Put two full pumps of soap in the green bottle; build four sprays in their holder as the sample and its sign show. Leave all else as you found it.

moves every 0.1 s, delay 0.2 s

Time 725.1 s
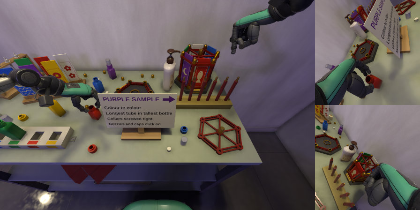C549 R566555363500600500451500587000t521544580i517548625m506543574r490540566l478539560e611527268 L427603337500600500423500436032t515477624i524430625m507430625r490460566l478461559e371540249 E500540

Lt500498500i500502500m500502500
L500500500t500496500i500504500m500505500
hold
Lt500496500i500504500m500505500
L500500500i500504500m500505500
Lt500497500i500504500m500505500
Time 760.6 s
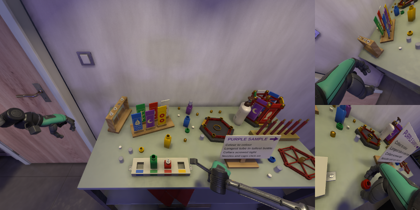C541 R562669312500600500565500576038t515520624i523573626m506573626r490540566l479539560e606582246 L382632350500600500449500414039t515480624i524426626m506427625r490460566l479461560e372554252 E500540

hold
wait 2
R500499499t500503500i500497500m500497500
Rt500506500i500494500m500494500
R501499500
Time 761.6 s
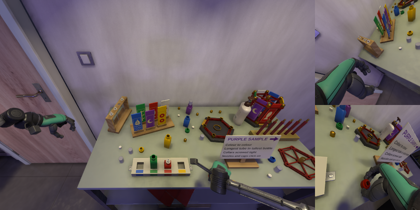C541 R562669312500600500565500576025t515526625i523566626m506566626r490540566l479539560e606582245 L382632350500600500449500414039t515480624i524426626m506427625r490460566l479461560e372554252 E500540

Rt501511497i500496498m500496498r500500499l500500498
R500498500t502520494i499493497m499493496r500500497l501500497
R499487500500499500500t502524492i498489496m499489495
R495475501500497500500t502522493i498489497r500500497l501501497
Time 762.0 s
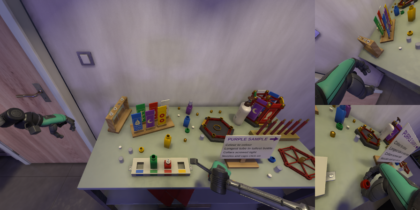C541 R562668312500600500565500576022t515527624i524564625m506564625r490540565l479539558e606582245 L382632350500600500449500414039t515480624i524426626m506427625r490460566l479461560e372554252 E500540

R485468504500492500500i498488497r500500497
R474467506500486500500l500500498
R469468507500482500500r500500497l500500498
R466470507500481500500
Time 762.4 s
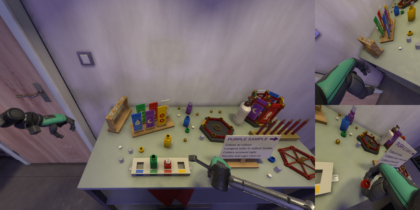C541 R556656313500600500555500583021t515528624i523564626m506564625r490540561l479540555e609579246 L382632350500600500449500414039t515480624i524426626m506427625r490460566l479461560e372554252 E500540

R463472508500481501500m500490496r500501497l500501498
R462475508499481501500e493501516
R460478508500481500500e491503518
R459479508500482500500t501522493r499501498l500501498
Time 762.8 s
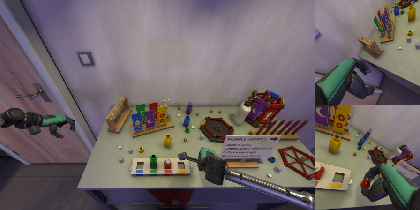C541 R541644316500600500530500595021t515528624i523564626m506564625r490541558l479540553e607579251 L382632350500600500449500414039t515480624i524426626m506427625r490460566l479461560e372554252 E500540

R458482508500482501500
R458486509500481501500
R457492509500482500500t502522493r500502499
R459497508500483500500
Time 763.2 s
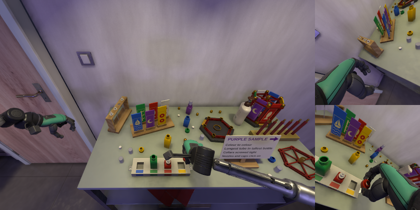C541 R523636320500600500502500600021t515528624i523564626m506564625r490541556l478541551e601582259 L382632350500600500449500414039t515480624i524426626m506427625r490460566l479461560e372554252 E500540

R470506505500487501500e484505514
R483512503500493501500
R493510501
hold
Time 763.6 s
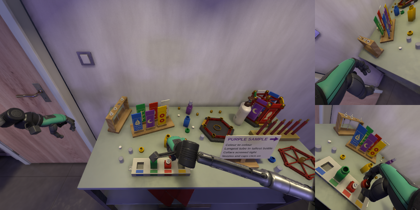C541 R510638322500600500483500599021t515528624i523564626m506564625r490543556l478541551e594585265 L382632350500600500449500414039t515480624i524426626m506427625r490460566l479461560e373554252 E500540

R501500500500500500500
hold
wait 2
R499502500
R498504499
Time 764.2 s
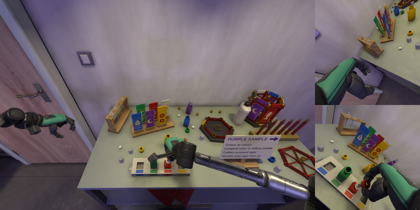C541 R509639323500600500483500599021t515528624i523564626m506564625r490543556l478541551e593585265 L382632350500600500449500414039t515480624i524426626m506427625r490460566l479461560e372554252 E500540

R498505498
R498505498
R498505499
R498505499
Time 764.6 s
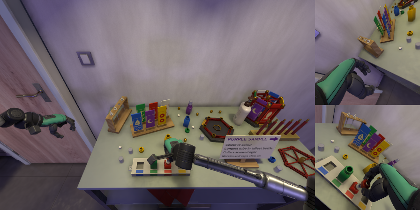C541 R509641322500600500483500599021t515528624i523564626m506564625r490543556l478541551e592586265 L382632350500600500449500414039t515480624i524426626m506427625r490460566l479461560e372554252 E500540

R499506499
R500506500
R500505500
R500505500
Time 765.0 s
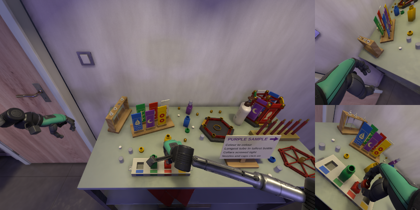C541 R508644322500600500483500599021t515528624i523564626m506564625r490543556l478541551e592587265 L382632350500600500449500414039t515480624i524426626m506427625r490460566l479461560e372554252 E500540

R500505500
R500506500
R500506500
R500505500
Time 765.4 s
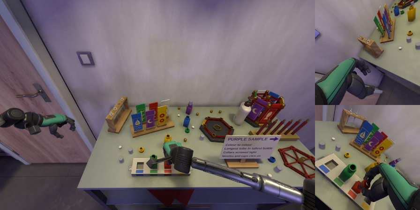C541 R508646322500600500483500599021t515528624i523564626m506564625r490543556l478541551e591588264 L382632350500600500449500414039t515480624i524426626m506427625r490460566l479461560e372554252 E500540

R500505500
R501505500
R501506500
R500506499
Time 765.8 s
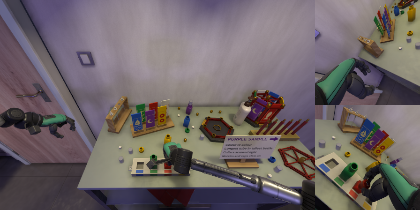C541 R508648322500600500483500599021t515528624i523564626m506564625r490543556l478541551e591588264 L382632350500600500449500414039t515480624i524426626m506427625r490460566l479461560e372554252 E500540

R499505499
R500505500
R500504500
R500500500
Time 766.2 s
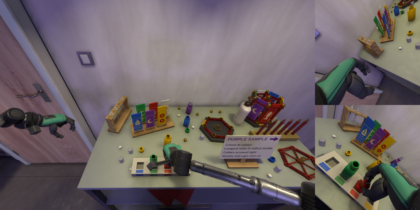C541 R508650322500600500483500599021t515528624i523564626m506564625r490543556l478541551e590589263 L382632350500600500449500414039t515480624i524426626m506427625r490460566l479461560e372554252 E500540

hold
R501500500
hold
hold
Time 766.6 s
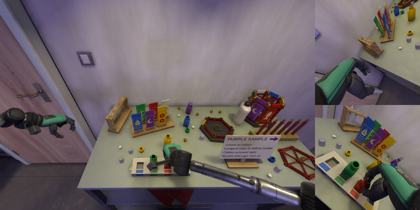C541 R508650322500600500483500599021t515528624i523564626m506564625r490543556l478541551e590589263 L382632350500600500449500414039t515480624i524426626m506427625r490460566l479461560e372554252 E500540

R500500500t503522493i498488496m500491497
R500500500500501500500
R500500500500510500500
R500500500500521500500t503521494i499489496
R500501500500531500500
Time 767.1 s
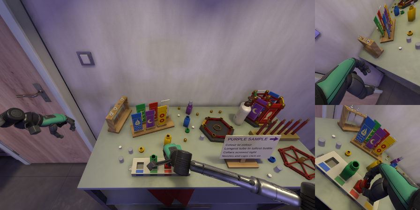C541 R508650322500600500489500599021t515528624i523564626m506564625r490543556l478541551e589590263 L382632350500600500449500414039t515480624i524426626m506427625r490460566l479461560e372554252 E500540

R500501499500538500500
R500500499500542499500t503520494m500492497e460518500
R500500500500542499500
R500500500500535499500
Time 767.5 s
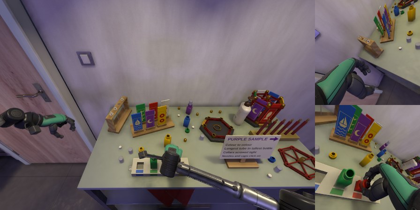C541 R508650323499600500533500595021t515528624i524564625m506564625r490543556l478541551e580596262 L382632350500600500449500414039t515480624i524426626m506427625r490460566l479461560e372554252 E500540

R501500499500527499500
R501500499500515499500
R501500500500505500500
hold
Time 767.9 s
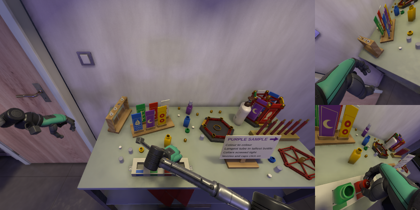C541 R508650323500600500573500569021t515528624i524564625m507564625r490543556l478541551e564602261 L382632350500600500449500414039t515480624i524426626m506427625r490460566l479461560e373554252 E500540

hold
R500501500500499500500t502516496i498491498m499493498
R500500500500497500500t501506498i499497499m500497499
R500500500500496500500t500499500i500501500m500501500
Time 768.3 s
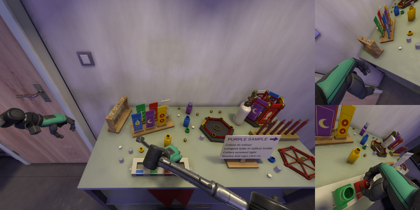C541 R508651323500600500573500569021t515528624i524564625m507564625r490543556l478541551e564602262 L382632350500600500449500414039t515480624i524426626m506427625r490460566l479461560e372554252 E500540

R500501500500494500500t500499500i500501500
R500500500500484500500t500499500i500502500m500502500
R501500500500471500500t500498500i500502500m500503500e531491503
R501500501500459500500t500495500i500505500m500506500r500499501l500500501
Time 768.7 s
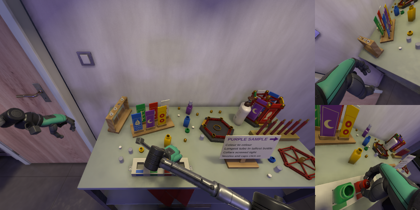C541 R508651323500600500563500578025t515526624i524566625m507566625r490543556l478541551e568601261 L382632350500600500449500414039t515480624i524426626m506427625r490460566l479461560e372554252 E500540

R501500501499452500500t499494500i500506500m500506500r500498504l500500503
R501499501499448501500t500497500i500504500m500504500l500499503e547472504
R500499501500447501500r500499507l501498505
R500499501500447501500t500501500r500499505l501499503
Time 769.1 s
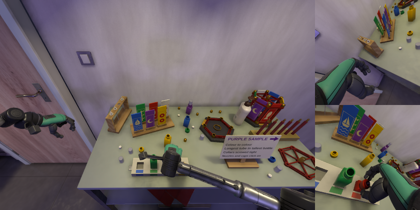C541 R508651323501600500501500600036t515521624i524572625m507572625r490541559l478541553e586592263 L382631350500600500449500414039t515480624i524426626m506427625r490460566l479461560e372554252 E500540

R500499501499449501500r500499504l500500503e528465514
R500498502499457501500r500500502l500500502
R500497502500468502500r500500502
R500499501500482502500r500500502
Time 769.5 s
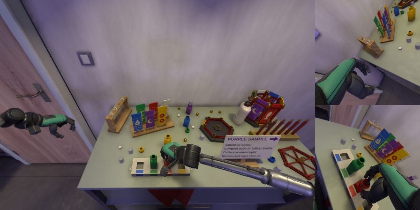C541 R508651323501600500440501580035t515521624i524572625m507572625r490540564l478540557e596582266 L382632350500600500449500414039t515480624i524426626m506427625r490460566l479461560e372554252 E500540

R500499501l501500501
R500500500500499500500
hold
Rt500503500i499497500m500497500l500499501
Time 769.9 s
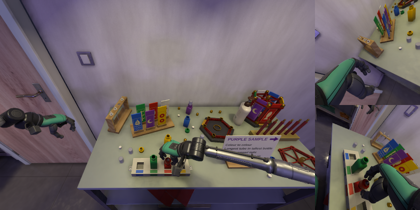C541 R508651323500600500424500565035t515521624i524572625m507572625r490540566l479540559e599576270 L382632350500600500449500414039t515480624i524426626m506427625r490460566l479461560e372554252 E500540

R500500499t500505500i499495500m500495500
R499500497t500505500i500495500m500495500
R500500497500502500500t500505500i500495500m500495500
R500499499500503500500t500504500i500495500m500495500
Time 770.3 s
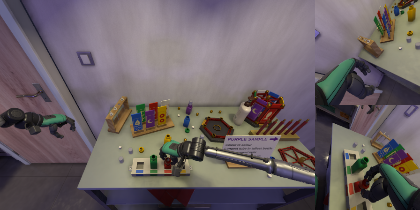C541 R508651322500600500424500565027t515525624i523567625m507568625r490540566l479539560e599576270 L382632350500600500449500414039t515480624i524426626m506427625r490460566l479461560e372554252 E500540

R500500500500504500500t500499500i500499500m500495500
R500500499500506500500m500494500
R500501499499516499500t500505499i500496499m500498499
R500501499500529499500t501515497i499493498m499497498r500500498l500501498
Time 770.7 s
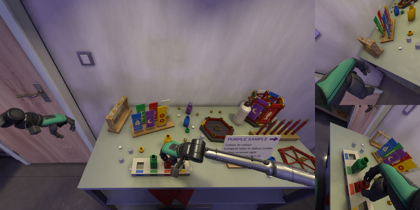C541 R508651322500600500428500569025t515525625i524566626m507563626r490540566l479539560e599577269 L382632350500600500449500414039t515480624i524426626m506427625r490460566l479461560e372554252 E500540

R499501499501542500500t502520495i499491498m499495497r500500497l501500497e483528487
R500500500501549500500t503520495i498491498m499492497l501501497
R500500500501540500500t504520494i498489497m500491496r500500497l501501497
R500500499501527499500i498488496m500490496r500500497
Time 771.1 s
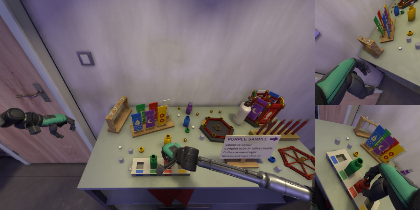C541 R508650322500600500475500597021t513528624i524565626m506564625r490540564l479539557e592587264 L382632350500600500449500414039t515480624i524426626m506427625r490460566l479461560e372554252 E500540

R500500500500520499500l500500498
R499500500500518500500t504520494r500500497l500500498
R499500499500518500500
R500500499500521499500t505520494r500501497l500501498e481509501
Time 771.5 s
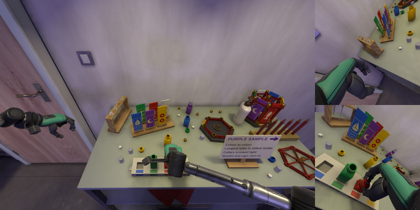C541 R508651322500600500509500600021t513528624i524565626m507564625r490540561l479540554e584594262 L382631350500600500449500414039t515480624i524426626m506427625r490460566l479461560e372554252 E500540

R500500500500533499500
R499500500500543499500
R499500499500535499500r500501498l500501498
R499500499500520499500
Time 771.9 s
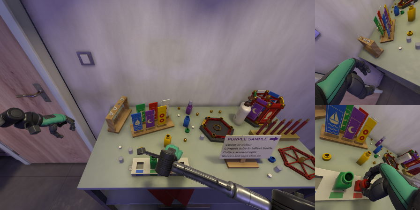C541 R508651323500600500553501585021t514528624i524565626m507563625r490541558l479541552e571600262 L382632350500600500449500414039t515480624i524426626m506427625r490460566l479461560e372554252 E500540

R500500499500511500500
R500500499500509500500r499501499
R500500500500510499500
R500500500500509499500
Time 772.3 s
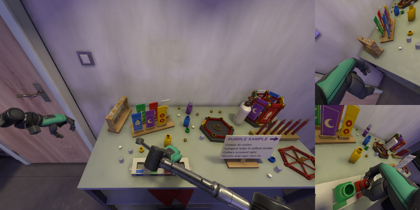C541 R508651322500600500571500570021t515528624i524565626m507563625r490542556l478542551e564602261 L382632350500600500449500414039t515480624i524426626m506427625r490460566l479461560e372554252 E500540

R500500500500506500500
hold
hold
R500500500500498500500t503516496i498491498m499493498r500501500
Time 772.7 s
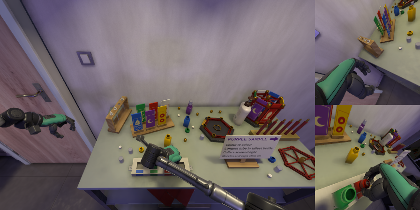C541 R508651323500600500577500563021t515528624i524565626m507563625r490542556l478542551e561602261 L382632350500600500449500414039t515480624i524426626m506427625r490460566l479461560e372554252 E500540

R500500500500497500500t501505499i499497499m500498499e505497503
R500500500500496500500t500499500i500501500m500501500r500499500
R500500500500494500500t500499500m500501500r500499500
R500500500500483500500t500498500i500502500m500502500
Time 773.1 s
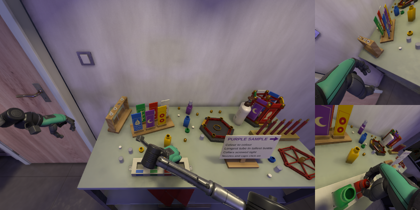C541 R508651323500600500575500566023t515527625i524566626m506564625r490542556l478542551e563602262 L382632350500600500449500414039t515480624i524426626m506427625r490460566l479461560e372554252 E500540

R500500501500470500500t500498500i500502500m500502500
R501500501500458501500t500495500i500505500m500507500r500500501l500499501
R501500501500450501500r500498503e550479503
R501499501500446501500t500497500r500499506l500499504
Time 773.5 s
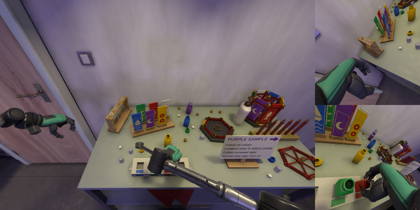C541 R508651323501600500550500586027t515525625i524568626m506566625r490542556l478542551e570600262 L382632350500600500449500414039t515480624i524426626m506427625r490460566l479461560e373554252 E500540

R501499501499445501500r500499504l501499503
R500499501499445501500r500500503l501499506e538465510
R500499501499447501500r500501504
R501498502500456501500l500499504
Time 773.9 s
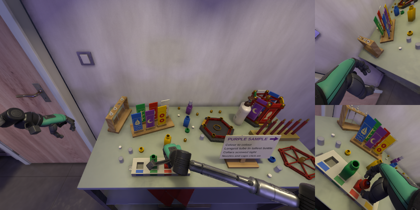C541 R508651322501600500474501597036t515521625i524572626m506572626r490540561l478540554e589590263 L382632350500600500449500414039t515480624i524426626m506427625r490460566l479461560e372554252 E500540

R500498502500467502500l500500502
R500498501500482501500r500500502
R500499501500494501500
Rr500499501
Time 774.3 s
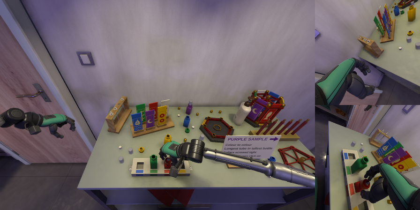C541 R508651322500600500424500565036t515521625i524572626m506572626r490541565l478539559e598576270 L382632350500600500449500414039t515480624i524426626m506427625r490460566l479461560e372554252 E500540

hold
Rt500504500i500496500m500497500
R500500499t500506500i500493500m500495500
R500500498499500500500m500495500
R500500498499501500500t500505500i500493500m500494500
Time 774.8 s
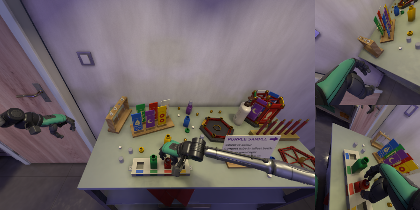C541 R508651323500600500424500565032t515523625i524570626m506570626r490540566l478540559e598576270 L382632350500600500449500414039t515480624i524426626m506427625r490460566l479461560e372554252 E500540

R500499499500503500500t500501500i500498500m500494500
R500500499500504500500m500494500
R501500499500506500500t501502499i499496499m500499499
R500500500500516499500t501511497i499493498m500497498r500500499
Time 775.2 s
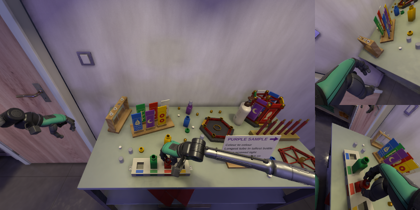C541 R508651322500600500426500567024t514525625i524565626m506564626r490540566l478540559e598577269 L382632350500600500449500414039t515480624i524426626m506427625r490460566l479461560e372554252 E500540

R500501500500529499500t502518495i499490497m500494497r500500497l500500498e491519489
R499501499500542500500t503521494i498489497m500492497l501500497
R500500499501551499500t504522493i498488496m499491496r500500497
R500500499501555499500t504521494m499490496r500500497l501501498e462534491
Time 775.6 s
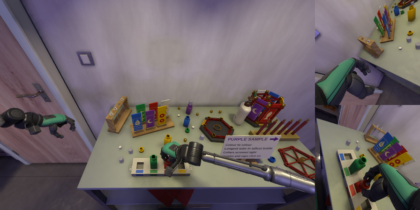C541 R508651322500600499449501586021t514527624i525564626m506563625r490540564l478540558e595584265 L382632350500600500449500414039t515480624i524426626m506427625r490460566l479461560e372554252 E500540

R499500499501556499500r500500497l501500498
R499500499501555499500r500500497l500500498
R499500499500553498500e447521499
R499500499500545498500r500501497l500500498
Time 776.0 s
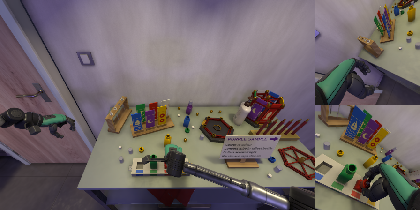C541 R508651322499600499526501596021t514528624i525564626m506563625r490540561l479540555e577598261 L382632350500600500449500414039t515480624i524426626m506427625r490460566l479461560e372554252 E500540

R499500498500534499500
R500500498500519499500r500501498l500501498
hold
Rr500501499
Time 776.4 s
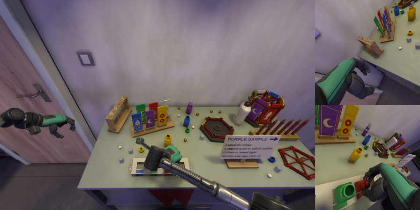C541 R508651322499600500576501565021t514528624i525564626m506563625r490541558l479540553e562602261 L382632350500600500449500414039t515480624i524426626m506427625r490460566l479461560e373554252 E500540

hold
Rt502516496i498491498m500493498l500501499
R500500500500499500500t501505499i499497499m500498499l500500499
R500500500500497500500t500499500i500501500m500501500r500499500l500500501
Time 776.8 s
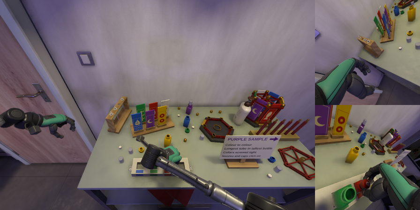C541 R508651322500600500577500564021t514528624i525564626m506563625r490542557l478541552e561602261 L382632350500600500449500414039t515480624i524426626m506427625r490460566l479461560e372554252 E500540

R500500500500496500500t500499500i500501500l500499501
R500500500500494500500t500498500i500502500m500502500
R500500501500483501500t500498500i500502500m500502500
R500500501500470501500t500495500i500507500m500506500r500500502l501500501e532491503
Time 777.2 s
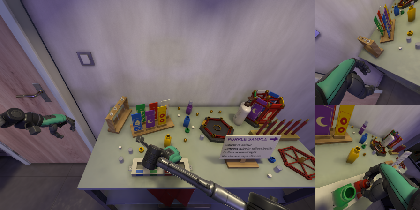C541 R508651322500600500573500568025t514526624i525566626m506565625r490541557l478541552e563602261 L382632350500600500449500414039t515480624i524426626m506427625r490460566l479461560e372554252 E500540

R501499501500458500500m500506500r500498503l501499504
R501499501499450500500t501497500i499504500r500500505
R501499501499446501500r500500504l500499502e550473504
R501500501499445501500t501500500r500500503l500500502
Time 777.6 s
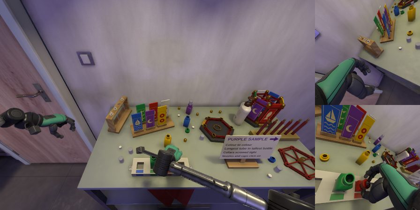C541 R508651323501600500524500597035t514521624i525573626m506571625r491539560l479540555e580596262 L382632350500600500449500414039t515480624i524426626m506427625r490460566l479461560e372554252 E500540

R500500501499445501500
R500499501499447502500r500500502e530465514
R500498501500456502500l500500502
R501497502500467502500r499500502
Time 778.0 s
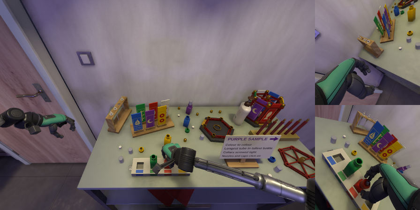C541 R508651322501600499447502585036t515521624i524573626m506572625r491540563l479539557e595583266 L382632350500600500449500414039t515480624i524426626m506427625r490460566l479461560e372554252 E500540

R500498501500482501500
R500499501500494501500r500500502l500500501
hold
hold
